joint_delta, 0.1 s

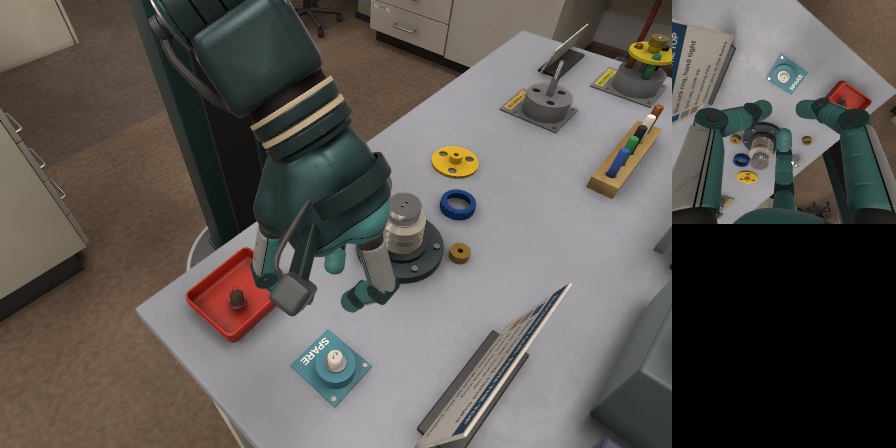R joints 26 52 47 26 -68 138, 646 -230 187, 0 0 -100, -98 -21 0, 30, tips 0 -23 153, 20 12 152, -20 12 153. Torso joints 811. Base. Camera 831 -360 516, -53 40 -74, 62 79 -2

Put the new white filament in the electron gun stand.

R500498502500500500501t500501500i500500500m500500500 T474 B500500500
